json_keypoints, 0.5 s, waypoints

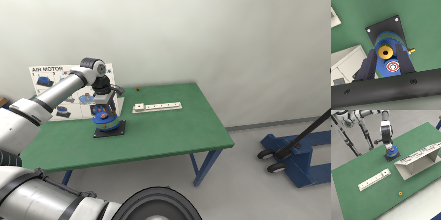R 715 180 133, -1 0 -100, -99 15 1, 36. Camera 252 -13 545, 72 -12 -69, -16 -99 0
{"arm": {"points": [715.6, 179.4, 253.0, 742.2, 175.8, 132.7, 686.8, 184.0, 133.3]}}

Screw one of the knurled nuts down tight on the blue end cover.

{"arm": {"points": [714.8, 180.0, 253.8, 730.2, 202.7, 133.7, 698.2, 156.8, 134.0]}}
